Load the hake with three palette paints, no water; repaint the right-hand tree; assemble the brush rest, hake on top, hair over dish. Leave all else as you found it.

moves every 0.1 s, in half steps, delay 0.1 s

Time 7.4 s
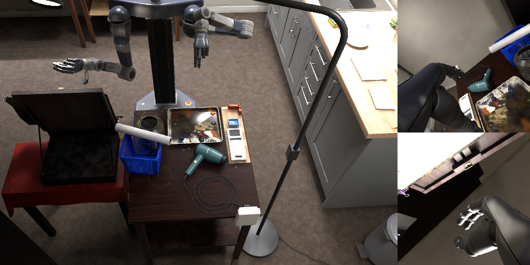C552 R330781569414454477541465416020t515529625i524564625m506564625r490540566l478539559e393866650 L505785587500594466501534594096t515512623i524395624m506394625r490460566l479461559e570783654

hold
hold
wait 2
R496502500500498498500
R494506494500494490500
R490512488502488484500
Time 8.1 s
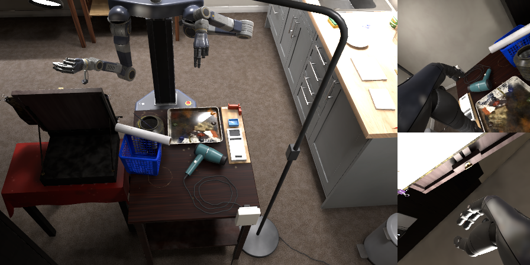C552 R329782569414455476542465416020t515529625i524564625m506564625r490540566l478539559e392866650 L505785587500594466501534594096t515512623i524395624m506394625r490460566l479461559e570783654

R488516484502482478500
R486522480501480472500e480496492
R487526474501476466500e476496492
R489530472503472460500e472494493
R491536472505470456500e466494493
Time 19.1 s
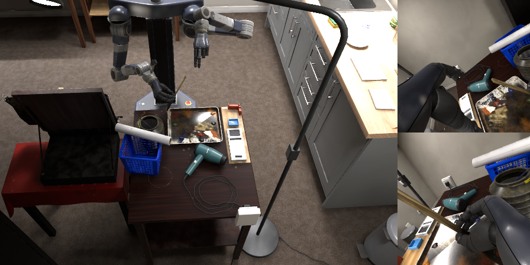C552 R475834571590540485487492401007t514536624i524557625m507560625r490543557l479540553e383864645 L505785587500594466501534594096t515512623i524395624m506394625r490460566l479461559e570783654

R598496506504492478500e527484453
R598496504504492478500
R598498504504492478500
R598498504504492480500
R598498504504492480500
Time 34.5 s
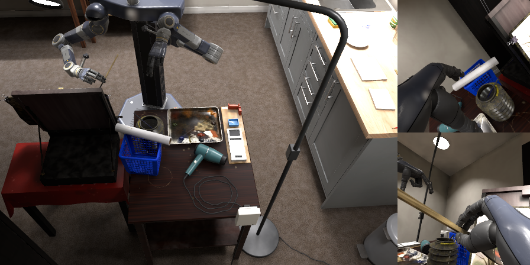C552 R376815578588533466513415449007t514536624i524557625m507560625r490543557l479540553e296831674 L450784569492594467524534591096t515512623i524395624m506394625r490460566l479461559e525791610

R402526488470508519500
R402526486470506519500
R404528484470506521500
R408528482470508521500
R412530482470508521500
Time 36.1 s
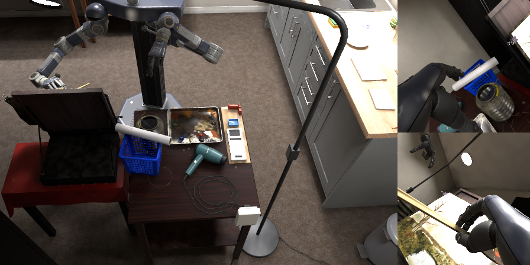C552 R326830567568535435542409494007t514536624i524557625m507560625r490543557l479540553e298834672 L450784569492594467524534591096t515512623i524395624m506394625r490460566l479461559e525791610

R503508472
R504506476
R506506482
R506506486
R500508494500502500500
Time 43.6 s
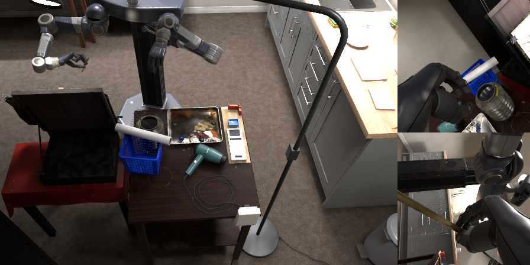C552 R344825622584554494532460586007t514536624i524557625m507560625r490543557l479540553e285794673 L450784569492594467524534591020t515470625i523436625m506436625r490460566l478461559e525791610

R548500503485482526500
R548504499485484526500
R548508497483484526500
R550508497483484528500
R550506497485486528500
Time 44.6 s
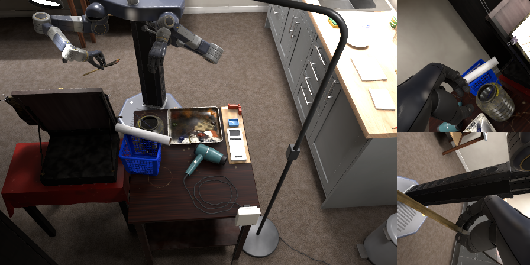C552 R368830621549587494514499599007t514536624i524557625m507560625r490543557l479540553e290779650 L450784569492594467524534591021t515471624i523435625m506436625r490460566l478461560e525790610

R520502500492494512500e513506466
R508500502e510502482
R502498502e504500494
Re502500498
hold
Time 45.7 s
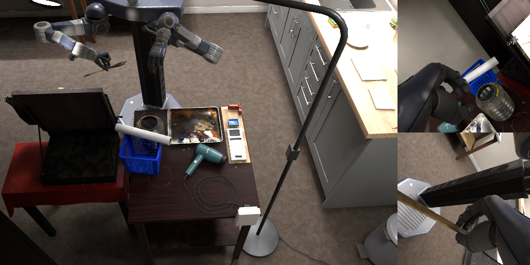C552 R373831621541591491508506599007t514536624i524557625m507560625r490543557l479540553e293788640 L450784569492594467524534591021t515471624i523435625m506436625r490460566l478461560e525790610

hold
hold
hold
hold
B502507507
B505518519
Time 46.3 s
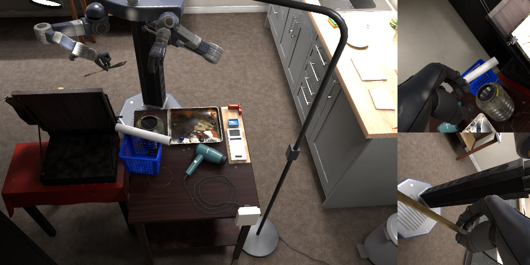C552 R374831621540591491508506599007t514536624i524557625m507560625r490543557l479540553e294787639 L450784569492594467524534591021t515471624i523435625m506436625r490460566l478461560e527790610

B507531532
R512498498 B509541543
B511550552
B513556558
B513559561
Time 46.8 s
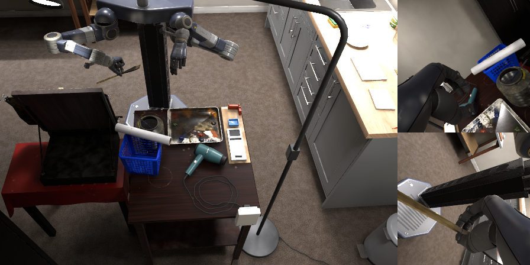C552 R404831607541591497493506600007t514536624i524557625m507560625r490543557l479540553e326787609 L488785567497594466509534593021t515471624i523435625m506436625r490460566l478461560e560791622

B513560561
B512557559
B511552554
B509544546
B507534536
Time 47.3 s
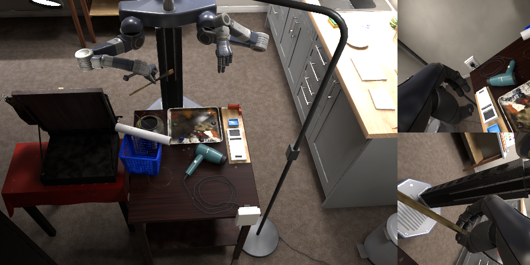C552 R448831596540591506472506596007t514536624i524557625m507560625r490543557l479540553e365787585 L539785574504594466490534593021t515471624i523435625m506436625r490460566l478461560e593790640

B505522524
B503509511
hold
hold
hold
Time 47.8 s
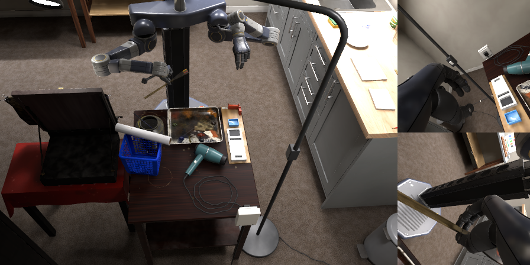C552 R464831594540591509465506593007t514536624i524557625m507560625r490543557l479540553e382787578 L556785580507594466482534592021t515471624i523435625m506436625r490460566l478461560e606790649

hold
R504498502500500500500
hold
R498500502
hold
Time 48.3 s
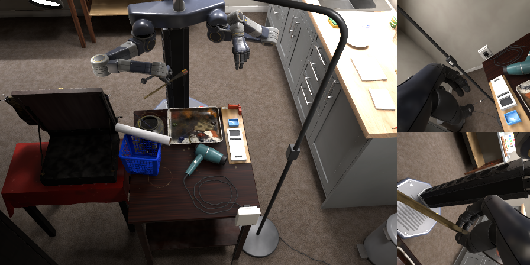C552 R464831594540591509465506593007t514536624i524557625m507560625r490543557l479540553e382787577 L556785580507594466482534592021t515471624i523435625m506436625r490460566l478461560e606790649

hold
L500516502502502500500
L502536504506504500500
L504562504510504502500
L506586504512506502500
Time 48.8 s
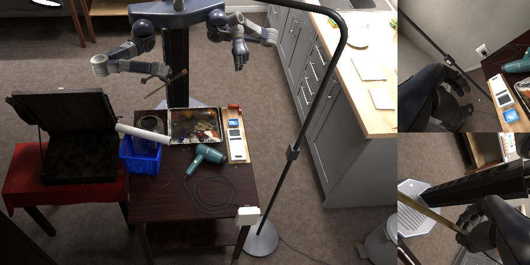C552 R464831594540591509465506593007t514536624i524557625m507560625r490543557l479540553e382787577 L556788580506595468484532593021t515471624i523435625m506436625r490460566l478461560e606794650

L506600506514508502500e495578536
L506602506516510502500e489574538
L506602506516508502500e483574536
L506604504516508502500e479572536
L506604504516508500500e475568539
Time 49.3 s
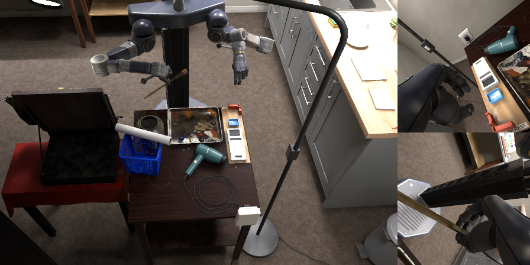C552 R464831594540591509465506593007t514536624i524557625m507560625r490543557l479540553e382787577 L558816582502598482490518598021t515471624i523435625m506436625r490460566l478461560e603814659

L506602504516508502500e473562539
L506600504514508502500e471554539
L506594506514508502500
L504570504510506500500
L502544502506504500500
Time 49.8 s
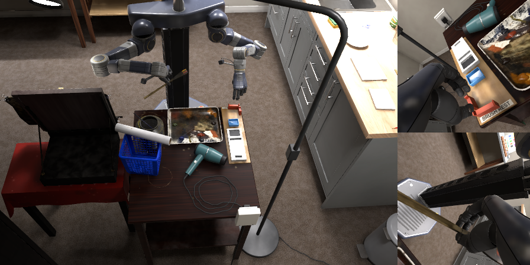C552 R464831594540591509465506593007t514536624i524557625m507560625r490543557l479540553e382788577 L559845583500600497498503600021t515471624i523435625m506436625r490460566l478461560e596831670

L500520502504502500500
hold
hold
L500498502
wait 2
L498514502
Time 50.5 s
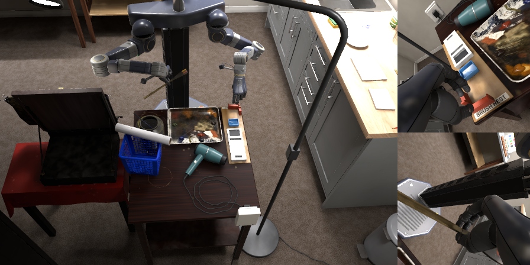C552 R464831594540591509465506593007t514536624i524557625m507560625r490543557l479540553e382787577 L560851583500600500500500600021t515471624i523435625m506436625r490460566l478461560e594833671

L498532504
L500540504
L500542504
L500538502
L500530502
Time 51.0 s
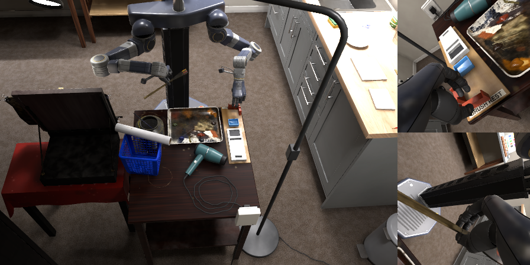C552 R464831594540591509465506593007t514536624i524557625m507560625r490543557l479540553e382787577 L560859583500600500500500600021t515471624i523435625m506436625r490460566l478461560e589838676

L498518502
hold
hold
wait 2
Lt500495500i500505500m500505500
L502498502
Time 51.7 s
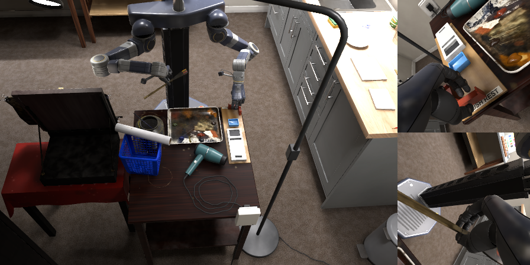C552 R464831594540591509465506593007t514536624i524557625m507560625r490543557l479540553e382787577 L560864583500600500500500600021t515471624i523435625m506436625r490460566l478461560e587840677

Lt500495500i500505500
Lt500496500i500506500m500505500
Lt500496500i500505500m500505500
Lt500501500i500502500m500502500
Lt501492497i499503498m500502498r500500499l501500499
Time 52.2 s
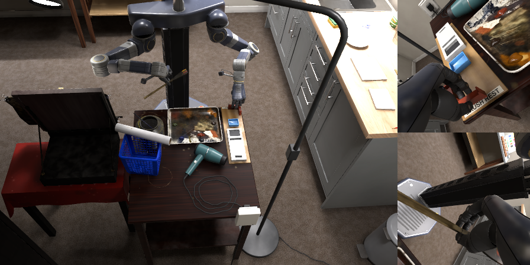C552 R464831594540591509465506593007t514536624i524557625m507560625r490543557l479540553e382787577 L560863583500600500500500600009t515467625i524442626m506442626r490460566l478461560e587840678

Lt502483494i499507497m500505497r500500497l501500497
Lt503477491i498510496m500508495
Lt502480492r500500497l501500497
L498490500i498511496m499510496r500500497l501499497e510490496
L498476500t502481493
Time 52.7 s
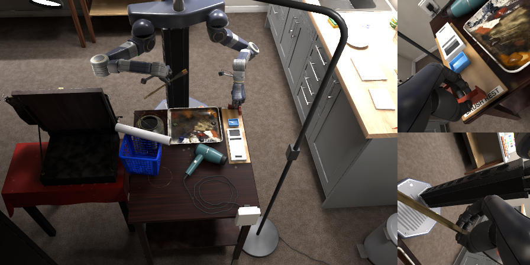C552 R464831594540591509465506593007t514536624i524557625m507560625r490543557l479540553e382788577 L560863583500600500500500600007t515464623i523442625m507442625r490460563l479461556e587840678

L498456494r500500497l500500498
L500438482r500500497l500500498
L499444456498498500500
L499472424e526470411
L498492402498496500500m500509495r500499498l500499499e516474404
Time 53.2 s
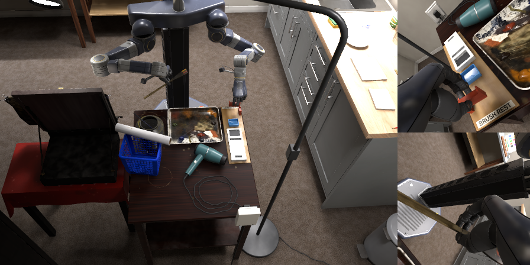C552 R464831594540591509465506593007t514536624i524557625m507560625r490543557l479540553e382787577 L560851576500600499499501600007t515464624i524443625m506443625r490460559l479460553e594834667

L498498396e504478406
L498500398496496500500e496480412
L500500398496494500500r499499499l500499499e490480416
L500498398e484478416
L498500398496496498500e478476418
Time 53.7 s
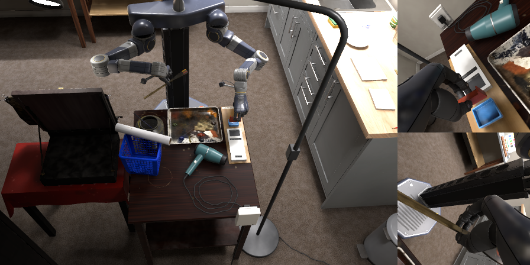C552 R464831594540591509465506593007t514536624i524557625m507560625r490543557l479540553e382787577 L559851547499600498495502600007t515464624i524443625m506443625r490459557l478459552e595827641

L500502406496496498500r500499499e477478428
L500502420496496500500e477480440
L501508444
L501520472498498498500
L502528492
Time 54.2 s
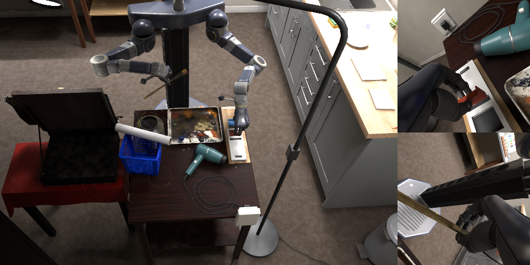C552 R464831594540591509465506593007t514536624i524557625m507560625r490543557l479540553e382787577 L559852525500600497493503600007t515464624i524443625m506443625r490458556l478459551e589821623

L502530500
L502520502498500500500
hold
L500500502
L500500502
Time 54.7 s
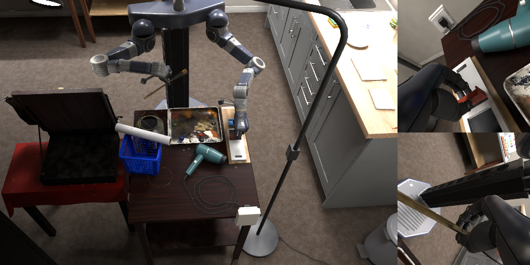C552 R464831594540591509465506593007t514536624i524557625m507560625r490543557l479540553e382787577 L559857524500600496492504600007t515464624i524443625m506443625r490458556l478459551e588824623

hold
hold
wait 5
L502498502
hold
hold
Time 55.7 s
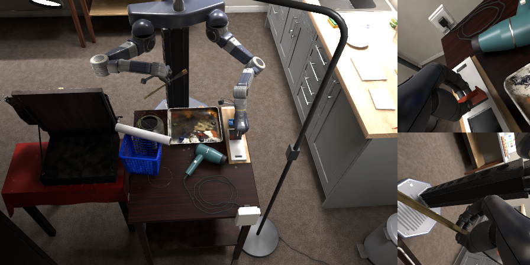C552 R464831594540591509465506593007t514536624i524557625m507560625r490543557l479540553e382787577 L559858524500600496492504600007t515464624i524443625m506443625r490458556l478459551e588824624

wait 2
L500500504500498500500
L502502506
L500504504
L500504502
L498506502
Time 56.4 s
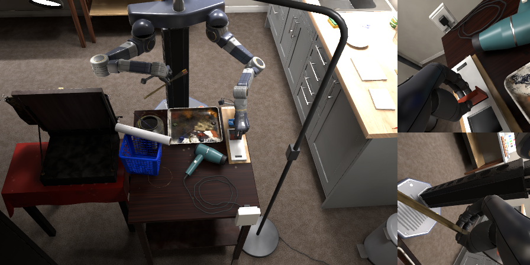C552 R464831594540591509465506593007t514536624i524557625m507560625r490543557l479540553e382787577 L560858525500600496491504600007t515464624i524443625m506443625r490458556l478459551e588825624

L500508502
L500508502
L498508502
L498508502
L500506502
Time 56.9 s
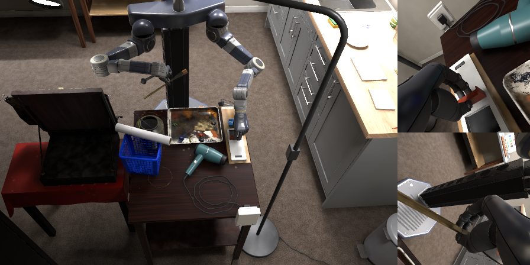C552 R464831594540591509465506593007t514536624i524557625m507560625r490543557l479540553e382787577 L560861525500600496491504600007t515464624i524443625m506443625r490458556l478459551e587826624

hold
L500500502
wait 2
L500500502t501490497i499505498m500505498
L500502502t500501500i500501500m500501500
Lt500501500i500498500m500498500
Lt500502500i500497500m500497500
Lt500503500i500496500m500496500
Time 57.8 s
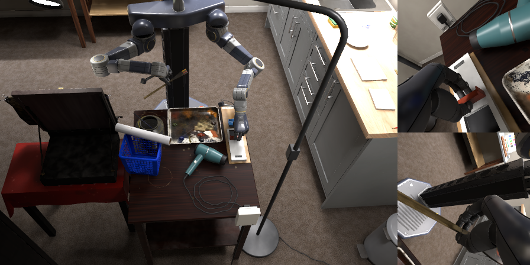C552 R464831594540591509465506593007t514536624i524557625m507560625r490543557l479540553e382787577 L560862525500600496491504600010t515466624i524441626m506441625r490458556l478459551e587826625

Lt500505500i500494500m500495500r500501502l500501502
Lt500504500r500503503l501503503
L498494502i500497500r500501506l501502505
L498480502r500501504l500501503
L500466502r500500503l500500502
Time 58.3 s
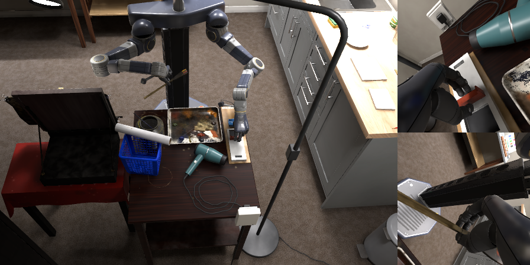C552 R464831594540591509465506593007t514536624i524557625m507560625r490543557l479540553e382787577 L560860525500600496491504600021t515471624i524435625m506436625r490460561l479461556e587826624

L500460508500510500500r500500502l500500502
L498462516500520500500r500500502e516478506
L498474512500516500500r500500502l501500502
Lr500500502l501500502
Lr500500502
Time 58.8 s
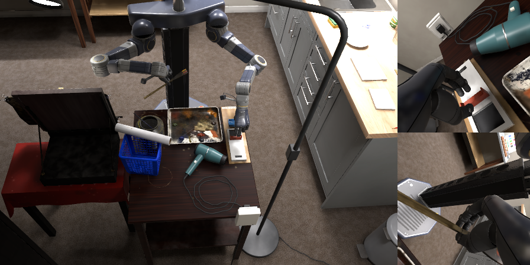C552 R464831594540591509465506593007t514536624i524557625m507560625r490543557l479540553e382787577 L559853527500600496501504600021t515471624i524435625m506436625r490460564l479461558e590822625

hold
Lt500505500i500495500m500495500r500500501l500500501
L500500506500506500500t500513500i500487500m500487500
L500500510500512500500t500521500i500480500m500479500
L500498516500520498500t500519500i500481500m500481500
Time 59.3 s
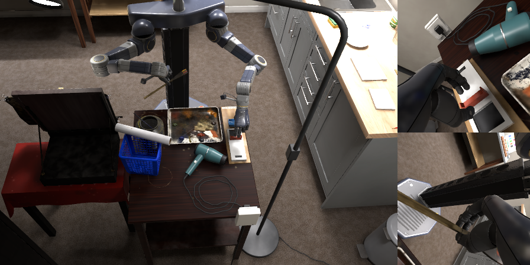C552 R464831594540591509465506593007t514536624i524557625m507560625r490543557l479540553e382787577 L559853527500600496505504600037t515479624i524427626m506427625r490460566l479461560e590822625

L498498522500530498500
L498498524500534500500m500495500
L498498524500536500500
L499500526502536500500
L499500526502536500500
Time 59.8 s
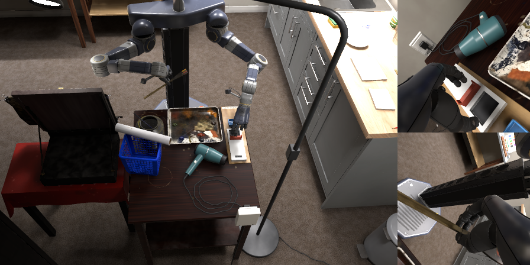C552 R464831594540591509465506593007t514536624i524557625m507560625r490543557l479540553e382787577 L559853533500600497534503594069t515495624i524411626m506412625r490460566l479461560e592823630

L498498524500536500500e506496506
L499498526500536500500
L499498526502536500500
L498500524502536500500
L498500524500536498500
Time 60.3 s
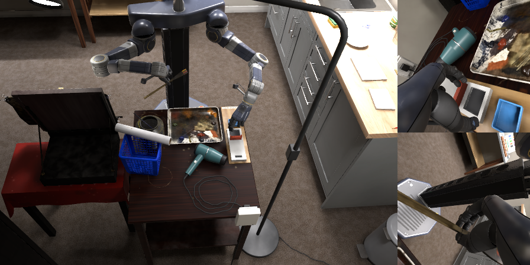C552 R464831594540591509465506593007t514536624i524557625m507560625r490543557l479540553e382788577 L559853540499600498564502577069t515495624i524411626m506411625r490460566l479461560e593823632

L498500524500536498500
L499498526502536500500
L497498526502536500500
L496498524502536498500e500486490
L498500524500536498500e502484490
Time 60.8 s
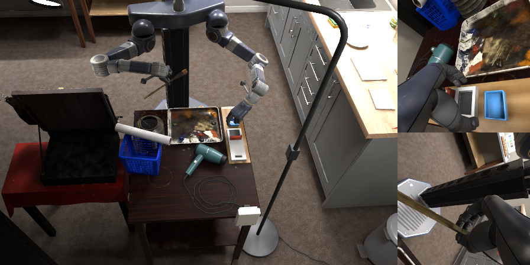C552 R464831594540591509465506593007t514536624i524557625m507560625r490543557l479540553e382788577 L558853546499600499586501550069t515495624i524411626m506411625r490460566l479461560e593823631

L498500524500536500500
L498500524502534500500
L498498524502534498500
L498498524502532500500
L500498518500524500500
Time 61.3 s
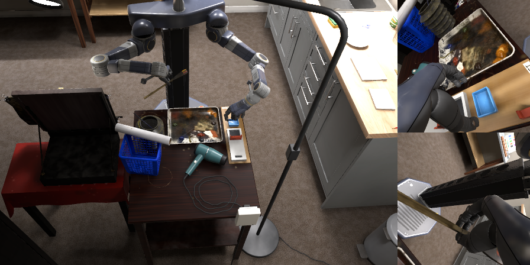C552 R464831594540591509465506593007t514536624i524557625m507560625r490543557l479540553e382787577 L558853553500600500598500518069t515495624i524411626m506411625r490460566l479461560e593820628

L498498512500516500500
hold
hold
L500500502
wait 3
L498510502
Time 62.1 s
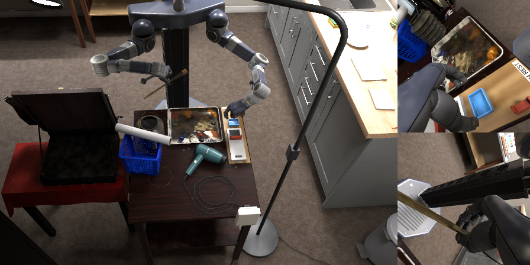C552 R464831594540591509465506593007t514536624i524557625m507560625r490543557l479540553e382787577 L558853555500600500600500509069t515495624i524411626m506411625r490460566l479461560e592819627

L498520504
L500528504500502498500
L500534504
L498536502e496510504
L500532502
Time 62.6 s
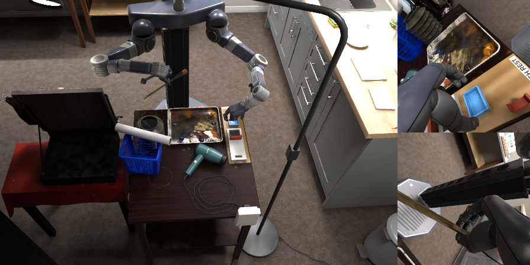C552 R464831594540591509465506593007t514536624i524557625m507560625r490543557l479540553e382787577 L558860555501600500600499508069t515495624i524411626m506411625r490460566l479461560e591822627

L500526502
L498520502
L498510502
hold
hold
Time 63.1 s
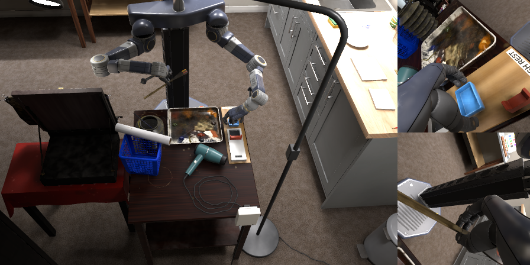C552 R464831594540591509465506593007t514536624i524557625m507560625r490543557l479540553e382787577 L558866555501600500600499508069t515495624i524411626m506411625r490460566l479461560e590825628

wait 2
Lt500493500i500504500m500505500
hold
Li500504500m500505500
Lt500495500i500505500m500505500
Lt500496500i500505500m500505500
Lt500501500i500505500m499500500
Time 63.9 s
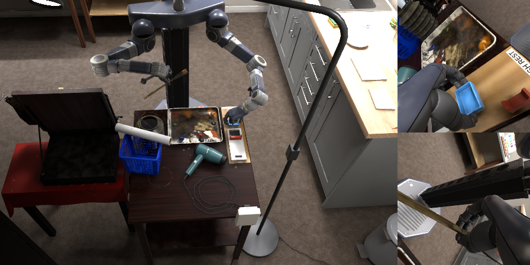C552 R464831594540591509465506593007t514536624i524557625m507560625r490543557l479540553e382787577 L558866555501600500600499508056t515488624i524417626m506417625r490460566l479461560e590825628

Lt500496500i500501500m500501500
Lt501487499i499504500m500505499r500500498l500499498
Lt502478497i499508499m500510498r500500497l501500497
Lt502477497i499510499m500511498l501500497
L500492502i499512498m500512497r500500497l501499497
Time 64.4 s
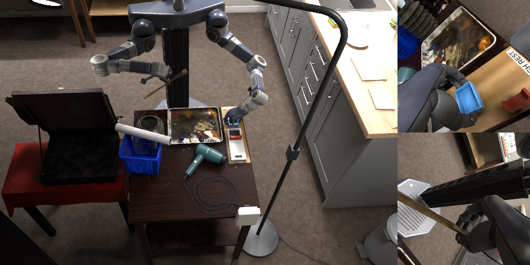C552 R464831594540591509465506593007t514536624i524557625m507560625r490543557l479540553e382787577 L558866555501600500600499508054t515487624i524418626m506418625r490460564l479461558e590825628

L500480502r500500497l501500497
L500458502t501478496l500500498
L500432502i499511499r500500497l500500498
L500432480e503458472
L501458444500500502500m499511498r500499497l500499498e485452442
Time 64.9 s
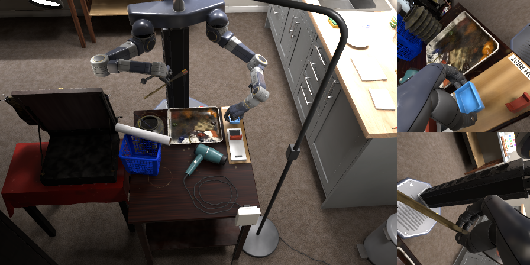C552 R464831594540591509465506593007t514536624i524557625m507560625r490543557l479540553e382787577 L558857555501600500600499508053t515487624i524419625m506419625r490460560l479461554e592821627

L500482422
L500494422
L501504442r500499499l500499499
L501514470
L502522488
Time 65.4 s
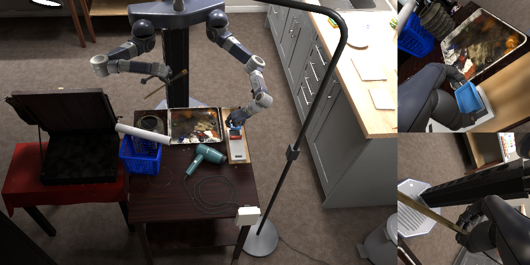C552 R464831594540591509465506593007t514536624i524557625m507560625r490543557l479540553e382787577 L559852537499600501600500508053t515486624i524419625m506419625r490459557l478459552e583811610

L500528498r499499499l500499499
L498528502
L500526502498498500500
L500518502
hold
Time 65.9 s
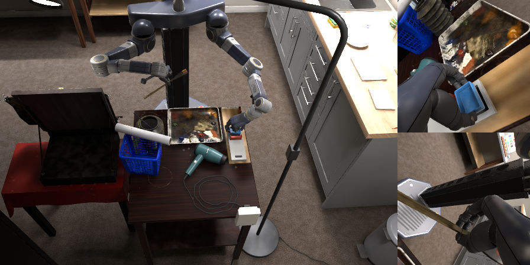C552 R464831594540591509465506593007t514536624i524557625m507560625r490543557l479540553e382787577 L559860535500600500600500508053t515486624i524419625m506419625r490458556l478458551e581813609

hold
hold
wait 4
L500498504500502500500
L498500504500504500500
L498502504500504500500
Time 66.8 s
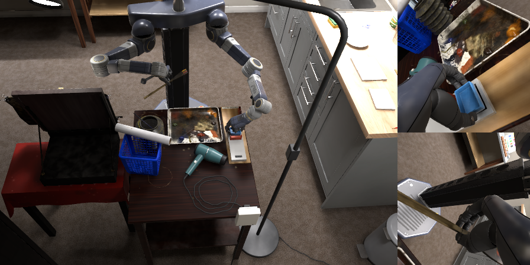C552 R464831594540591509465506593007t514536624i524557625m507560625r490543557l479540553e382787577 L559861535499600500600501507053t515486624i524419625m506419625r490458556l478458551e581814609

L498502504
L500504502t500478496m500511498r500499499
L500506502
L498508502
L498508502
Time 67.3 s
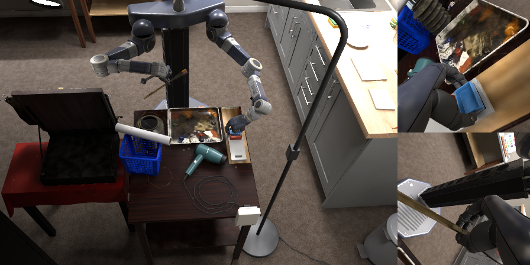C552 R464831594540591509465506593007t514536624i524557625m507560625r490543557l479540553e382787577 L559862535499600500600501506053t514486624i524419625m506419625r490457556l478458551e580814609

L500508502
L500508502
L500506502
hold
hold
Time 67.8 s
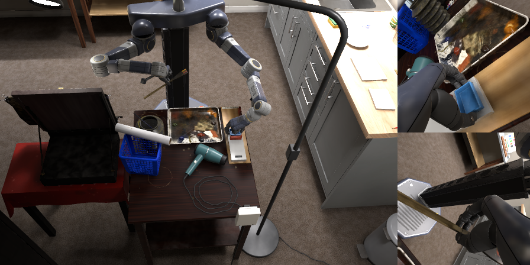C552 R464831594540591509465506593007t514536624i524557625m507560625r490543557l479540553e382787577 L559864535500600500600500506053t514486624i524419625m506419625r490457556l478458551e580815609

L500506502t501483498i500508500m500509499
Lt500494500i500503500m500503500
Lt500501500i500499500m500499500
Lt500502500i500498500m500498500
L500508504t500503500i500497500m500496500
Lt500504500i500496500m500495500
Lt500508500i500493500m500493500r500502504l500502503
L500504504t500508500i500493500m500493500r500501503l500501503
